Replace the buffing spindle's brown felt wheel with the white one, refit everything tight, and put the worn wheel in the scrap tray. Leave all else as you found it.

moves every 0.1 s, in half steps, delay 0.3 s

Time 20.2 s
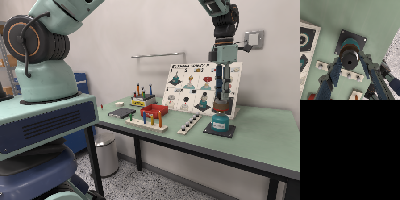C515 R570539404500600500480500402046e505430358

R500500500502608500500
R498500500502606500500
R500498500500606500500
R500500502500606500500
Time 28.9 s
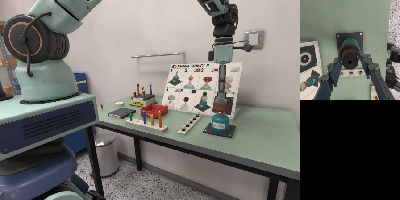C515 R570538404500600500453500412046e504429360

R500498500500602500500
R500498502500604500500
R500500500500606500500
R500502500502602500500
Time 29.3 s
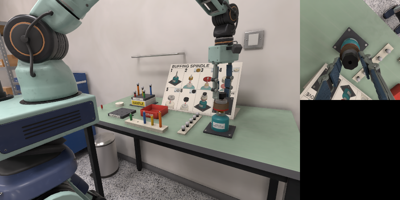C515 R570538404500600500404500473046e502427365

R500500502502602500500
R500498500500604500500
R500498500500604500500
R500500500502604500500
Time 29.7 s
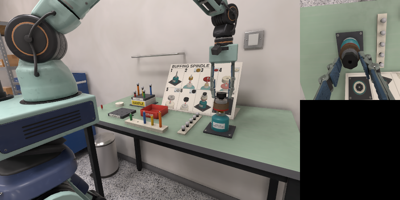C515 R570538404500600501413500549046e500426372

R500502500502604500500
R500500500502604502500
R500500500500606502500
R500500500500604500500
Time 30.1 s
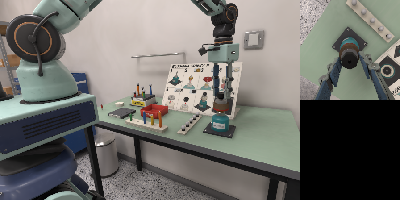C515 R570538404500600500475500597046e497425378

R500500500500604500500
R500500500500602500500
R500502500500602500500
R500502500502604500500
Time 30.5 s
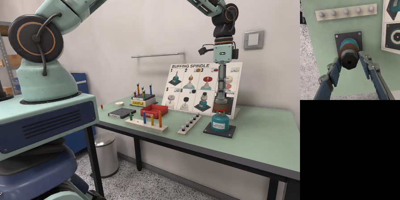C515 R570538404500600500552500585046e495426384

R500500500502604500500
R500500500500604500500
R500500502500598500500
R500500500500572500500
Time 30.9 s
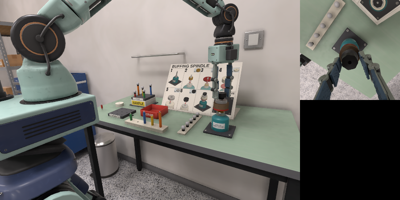C515 R570538404500600501597500523046e493428390

R500500498500544500500
R500500500500520500500
hold
hold
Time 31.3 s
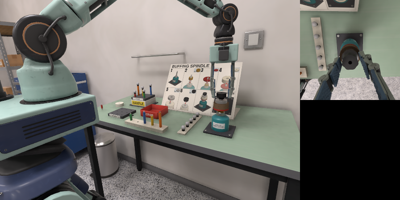C515 R570538404500600500592500461046e491429396

R500500500500500500460
R500500500500500500460
R500500500500500500460
R500500500500500500460
hold
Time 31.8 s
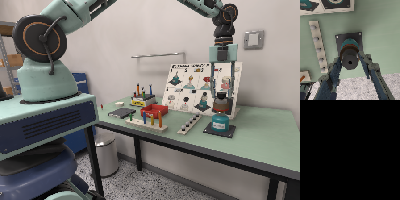C515 R570538404500600500590500456046e491430396

hold
hold
hold
R500500500500454500500
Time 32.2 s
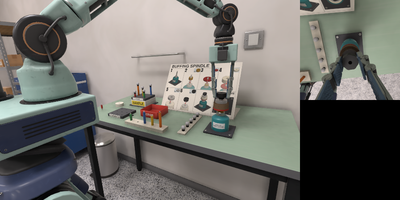C515 R570538404500600500590500456035e491430396

R500500500500410500500
R500500500498394500500
R500498500498392500500
R500498500500392500500
